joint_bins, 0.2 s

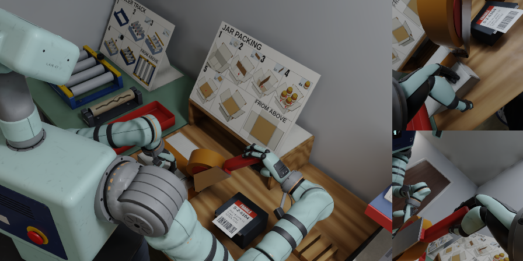R joints 5 29 22 86 163 -108 -43, 381 -308 289, 26 88 -39, 15 37 92, 18, tips 7 20 105, 18 48 105, 6 55 107. L joints 38 6 -54 98 65 -121 86, 336 -61 138, -32 14 -94, -85 39 35, 56, tips 13 -5 105, 18 -74 105, 4 -74 105. Torso joints 397. Base. Camera -361 -507 1084, 67 31 -68, 43 -90 0

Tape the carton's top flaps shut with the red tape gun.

132 130 128 124 129 128 129 12 129 128 128 128 127 127 128 127 127 128 128 128 128 128 128 128 185 128 128 128 128 128 128 128 128 128 128 128 128 128
